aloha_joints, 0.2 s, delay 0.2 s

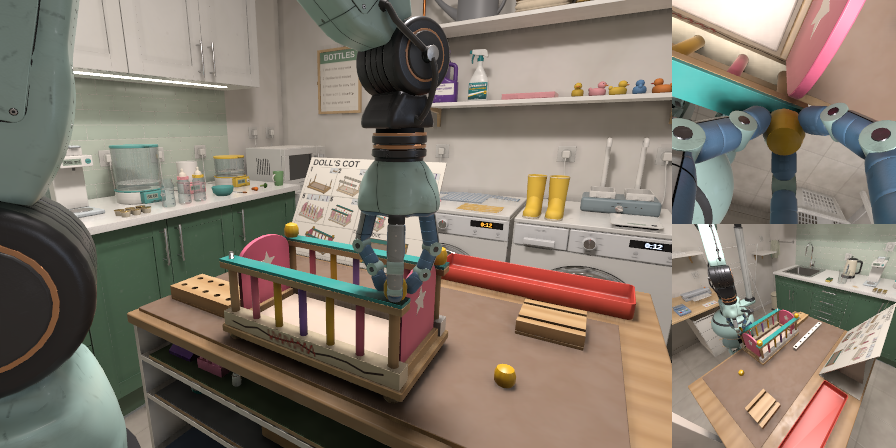R joints 26 1 126 3 48 69, 312 -148 170, 0 0 -100, -11 -99 0, 21, tips 0 -18 146, 16 10 147, -16 9 146. Torso joints 307. Base. Camera -90 -329 354, 81 54 -24, 55 -84 -1
[0.446, 0.012, 2.203, 0.054, 0.840, 1.204, 0.15, 0.000, -0.018, 0.146, 0.016, 0.010, 0.147, -0.016, 0.009, 0.146, 0.307, 0.000, 0.000, 0.000]

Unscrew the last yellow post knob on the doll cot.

[0.446, 0.010, 2.202, 0.054, 0.841, 0.306, 0.04, 0.000, -0.005, 0.140, 0.001, -0.002, 0.138, 0.000, 0.001, 0.137, 0.307, 0.000, 0.000, 0.000]
